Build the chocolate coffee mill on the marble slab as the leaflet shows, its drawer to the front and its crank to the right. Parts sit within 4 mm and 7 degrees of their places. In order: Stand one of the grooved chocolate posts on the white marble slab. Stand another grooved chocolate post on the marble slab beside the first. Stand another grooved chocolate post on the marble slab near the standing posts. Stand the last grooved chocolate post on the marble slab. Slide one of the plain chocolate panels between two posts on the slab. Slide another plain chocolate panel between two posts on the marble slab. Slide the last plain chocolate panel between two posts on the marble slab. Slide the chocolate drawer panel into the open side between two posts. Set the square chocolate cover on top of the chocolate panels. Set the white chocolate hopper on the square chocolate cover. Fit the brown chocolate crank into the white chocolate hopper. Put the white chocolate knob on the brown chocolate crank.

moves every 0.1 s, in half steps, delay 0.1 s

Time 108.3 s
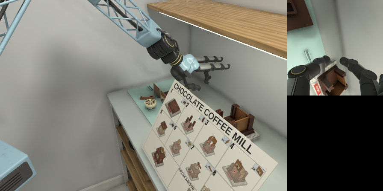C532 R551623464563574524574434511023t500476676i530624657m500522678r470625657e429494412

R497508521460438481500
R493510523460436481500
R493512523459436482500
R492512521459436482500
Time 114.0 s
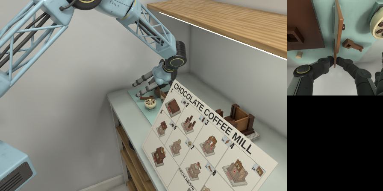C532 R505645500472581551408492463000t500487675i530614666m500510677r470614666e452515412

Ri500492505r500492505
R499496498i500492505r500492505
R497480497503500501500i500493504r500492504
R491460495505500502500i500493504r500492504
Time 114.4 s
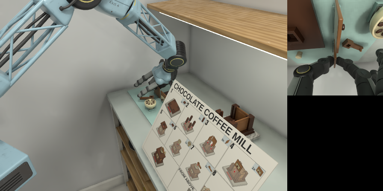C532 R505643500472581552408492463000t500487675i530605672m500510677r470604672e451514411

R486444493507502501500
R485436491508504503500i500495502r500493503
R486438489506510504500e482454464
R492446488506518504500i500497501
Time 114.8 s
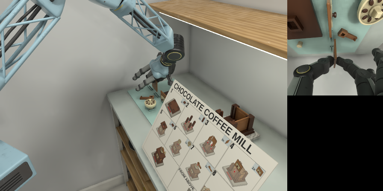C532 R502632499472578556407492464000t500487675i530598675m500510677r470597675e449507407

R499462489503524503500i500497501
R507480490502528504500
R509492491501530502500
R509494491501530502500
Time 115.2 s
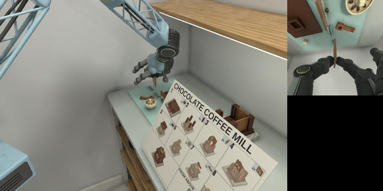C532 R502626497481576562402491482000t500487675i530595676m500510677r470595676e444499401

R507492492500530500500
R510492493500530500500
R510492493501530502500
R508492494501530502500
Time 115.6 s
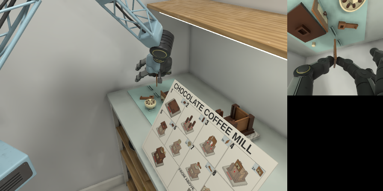C532 R505624495495576565401490504000t500487675i530595676m500510677r470595676e440494399

R506494495498524501500
R505496496498518501500
R503498497500510500500
hold
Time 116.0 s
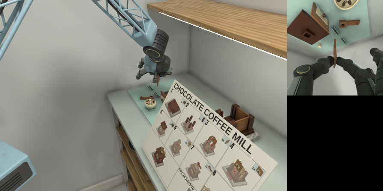C532 R506623494504576565403488520000t500487675i530595676m500510677r470595676e437491398

hold
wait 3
R502500499
R506500495500504500500e506500493
R512502488500506500500e508498488
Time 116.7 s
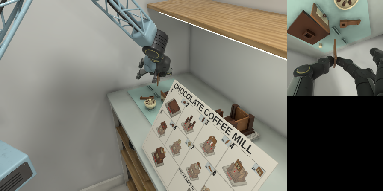C532 R507623494505576565403489520000t500487675i530595676m500510677r470595676e436490398

R519502483499508498500e509498487
R523504478499510498500e510500484
R531504472500514500500e511500482
R535504466500516500500e514500478
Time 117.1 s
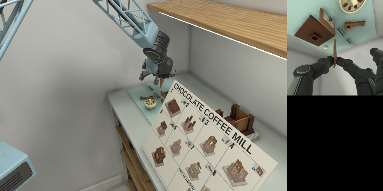C532 R511624490510576564404490527000t500487675i530595676m500510677r470595676e438490395

R541504464499518498500e517498475
R542504461497520499500e518498472
R546502457497520499500e518500468
R550502455499522498500e519500465
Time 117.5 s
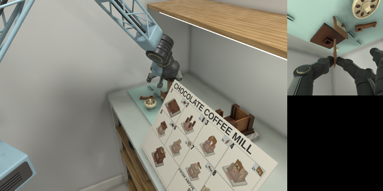C532 R520625482519576562409490540000t500487675i530595676m500510677r470595676e442490390

R553500452499524498500e519500465
R554500449497526499500e520500462
R557498446497526499500e520502458
R564496438497530499500e518502459
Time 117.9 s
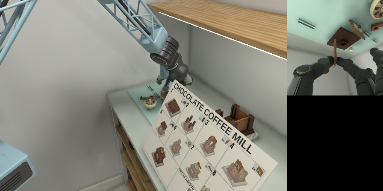C532 R532625472530577557417491555000t500487675i530595676m500510677r470595676e446490382

R567494434497530499500e513500466
R559492438499530498500e506498480
R554490445499526498500e500496491
R547490450497524499500e495496502
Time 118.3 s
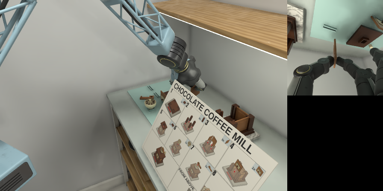C532 R545624458541577549431492572000t500487675i530595676m500510677r470595676e449490375

R547490450497522499500e492496510
R543490454497522499500e490496516
R540488458497520499500e489496518
R538488458497520499500e488498521
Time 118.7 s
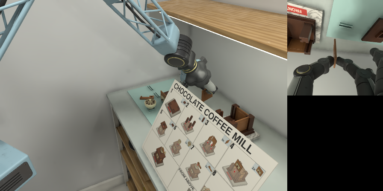C532 R555621448549578540443493582000t500487675i530595676m500510677r470595676e448489376

R535490460497518499500e487498524
R532490464497516499500e487500526
R529490467497516499500e488500523
R525490469497514499500e490500522
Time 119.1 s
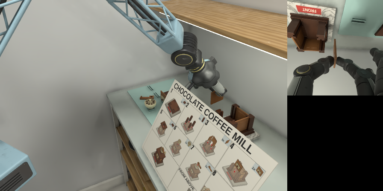C532 R562619440553578533453494588000t500487675i530595676m500510677r470595676e446489380

R521490475497512499500e491500519
R519492478499510498500e494502516
R514494483500508500500e495502513
R509496487
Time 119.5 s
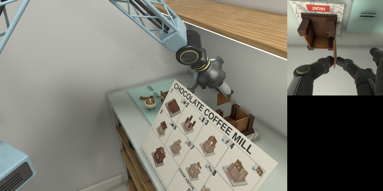C532 R567618434556578528460495592000t500487675i530595676m500510677r470595676e444489383

hold
R502500499497502499500
hold
R497498503500500500500
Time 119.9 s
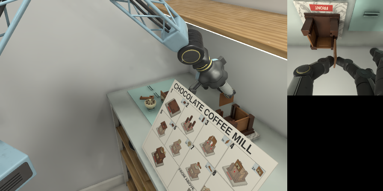C532 R568617433556578527462496592000t500487675i530595676m500510677r470595676e444490385

hold
R503502497
R513510499503496501500
R519518498504494505500
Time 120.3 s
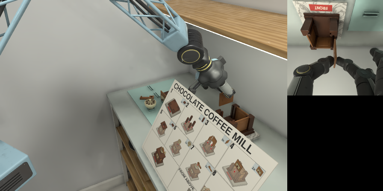C532 R568617433556578527462495592000t500487675i530595676m500510677r470595676e444490385

R516520497502496505500e523516496
R505516502e510512508
Re504506505
hold
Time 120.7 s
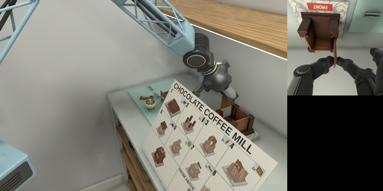C532 R570621433553579530460493591000t500487675i530595676m500510677r470595676e448493384

hold
hold
R500500500
hold
R500502500498500501500
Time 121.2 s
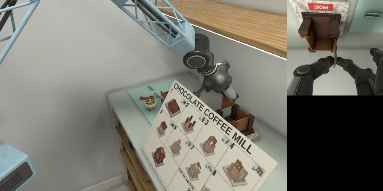C532 R571621433553579530460493591000t500487675i530595676m500510677r470595676e449493383

R501504502
R501506502
R500508500
R500510500498498501500
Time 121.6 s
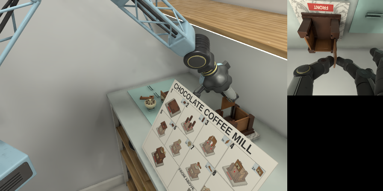C532 R571622433553580529460493591000t500487675i530595676m500510677r470595676e449494385

R499512503
R501508502
hold
hold
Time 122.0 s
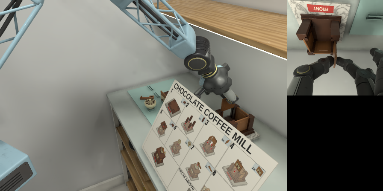C532 R571624433552580529459494591000t500487675i530595676m500510677r470595676e450495385

R498500501
hold
hold
R500518500501502502500
R500538500
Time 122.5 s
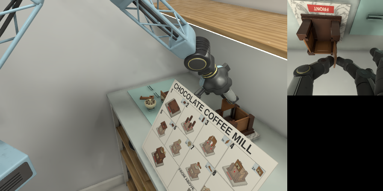C532 R571625433553580529459494591000t500487675i530595676m500510677r470595676e450495385

R501552502
R501550502
R500540500
R500530500501500502500
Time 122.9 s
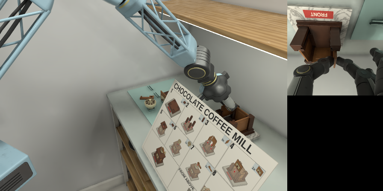C532 R571635434552580529460493591000t500487675i530595676m500510677r470595676e456500384

R498514501
hold
hold
hold
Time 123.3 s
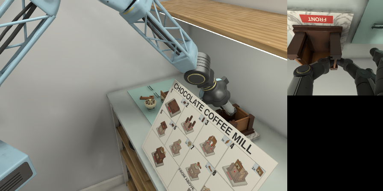C532 R571638434552581529460493591000t500487675i530595676m500510677r470595676e457501384

R500500500t500508497m500488495
Rt500503499m500496499
Rt500499500m500501500
hold
Rt500499500
Rt500499500m500500499
Rt500497500m500503500
Rt500494500i500510495m500507500r500510495
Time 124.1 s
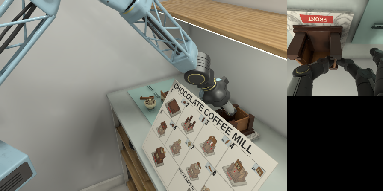C532 R571638434551581529460493591004t500485675i530595676m500512678r470595676e457501384

Rt500493500i500517491r500517491
Rt500496500i500517490r500517490
Rt500499500i500516489r500516490
Ri500513490r500513491
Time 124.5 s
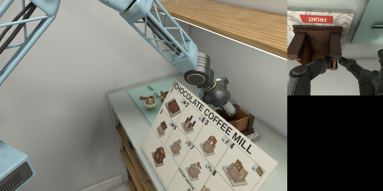C532 R571638434551581529460493591016t500479675i530612667m500518678r470612667e457501384

Ri500510493r500509492
Ri500506495r500505496
Rr500504497
R500496500t500497500m500503500
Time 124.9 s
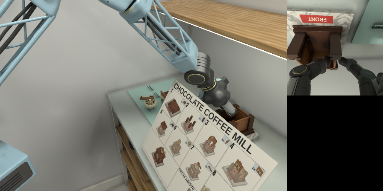C532 R571638434551581529460493591016t500479675i530624658m500519678r470621660e457501384

R500478500t500496500m500504500r500502498e489488501
R500456500r500501499e477478506
R492444506500498500500e465472514
R479446516499496503500e460470518
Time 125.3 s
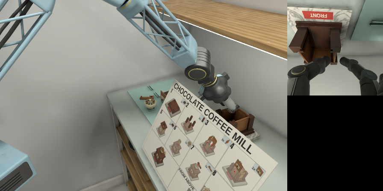C532 R571632434552581529460493591023t500476676i530624657m500522678r470624657e455499384

R455462536497490503500
R435476554496484506500
R422488566496482506500
R421490569494482507500
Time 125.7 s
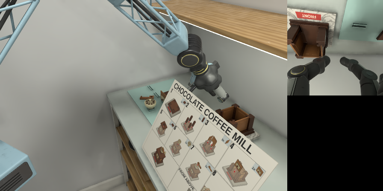C532 R560625442546583532452493588024t500475676i530624657m500523678r470625657e447493387

R419492568495482509500e460484529
R419492568495482509500e459484530
R419492568495482509500e456488538
R423492568496482506500e456490538
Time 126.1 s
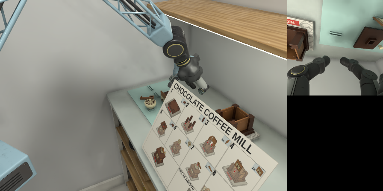C532 R543623457538586535442493581024t500475676i530624657m500523678r470625657e438489394

R437492555495484504500e464492527
R453494537497488503500
R476498520
hold
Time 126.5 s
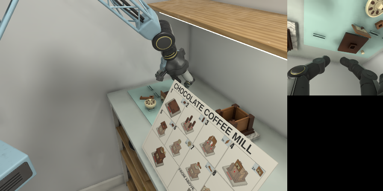C532 R530622468532588536434493575024t500475676i530624657m500523678r470625657e430487400

hold
hold
hold
Re492502512
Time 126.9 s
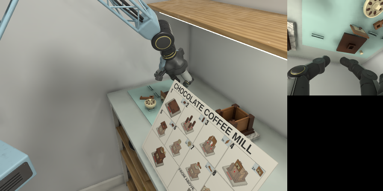C532 R530622468532588536434493575024t500475676i530624657m500523678r470625657e430487400

Re485504525
Re481506531
Re481508531
Re481508531
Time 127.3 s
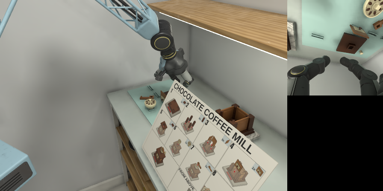C532 R530622468531588536434493574024t500475676i530624657m500523678r470625657e427488404

Re479508531
Re480510533
Re478512534
Re478514534
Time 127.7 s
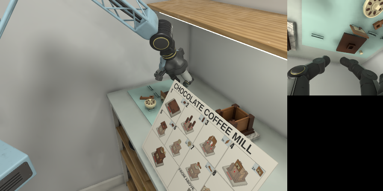C532 R530622468531588536434493574024t500475676i530624657m500523678r470625657e422490412

R500498500e477514537
R502498499e477516537
Re476518539
Re477522541
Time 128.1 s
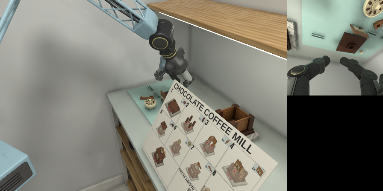C532 R530622468531588536433493574024t500475676i530624657m500523678r470625657e418492417

Re474522540
Re475524542
R500498500e475526542
Re474530545
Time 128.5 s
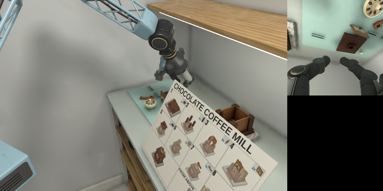C532 R530622468531588536433493574024t500475676i530624657m500523678r470625657e413497426

Re474534545
Re476536544
R502500499500502500500e476538544
Re477542546
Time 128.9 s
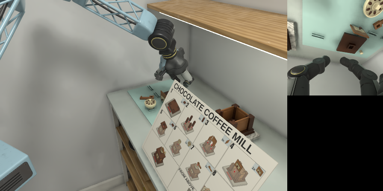C532 R530622468531588536433493574024t500475676i530624657m500523678r470625657e408503435

Re477546546
R500500500e477550546
Re478552543
Re480556542
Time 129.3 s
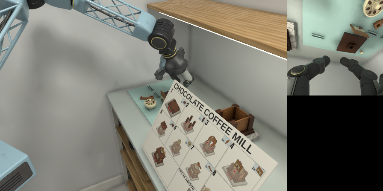C532 R530622468531588535434493575024t500475676i530624657m500523678r470625657e403513444

R502500499e482558541
Re482562541
R501498502502500499500e485564540
Re486566537
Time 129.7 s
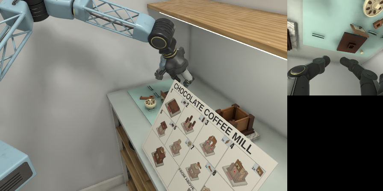C532 R530622468531588536434493575024t500475676i530624657m500523678r470625657e398528455

Re487568534
Re491574533
Re494574529
R500500500e498552519
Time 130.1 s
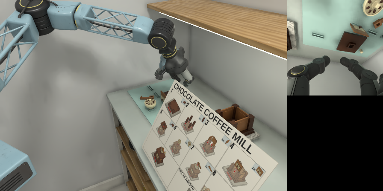C532 R530622468531588536434493575024t500475676i530624657m500523678r470625657e396539460

hold
hold
hold
R488502499497494503500
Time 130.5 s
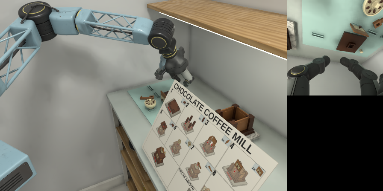C532 R530622468531588536434493575024t500475676i530624657m500523678r470625657e395546463

R473502499493486508500
R460504499488478512500
R452506500484474514500
R447508500481472515500
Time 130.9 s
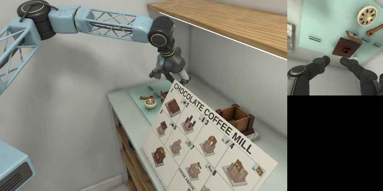C532 R524623467522592533426493567024t500475676i530624657m500523678r470625657e395544462

R445508501481470515500
R447508500481470515500
R446508498478472514500e487510506
R445508501477472513500e483520510
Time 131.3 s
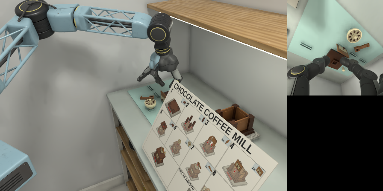C532 R513624467507597523414494551024t500475676i530624657m500523678r470625657e393543462

R446508503477472513500e480518509
R455508503476472511500
R461506502476472511500
R467506504476472509500
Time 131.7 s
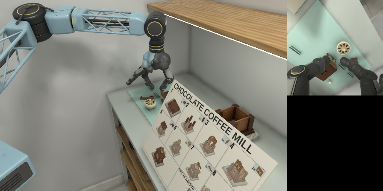C532 R502626467496600507406494533024t500475676i530624657m500523678r470625657e389547464

R473506504475472507500
R478506505475472507500
R484506507474474505500
R490506507473474504500
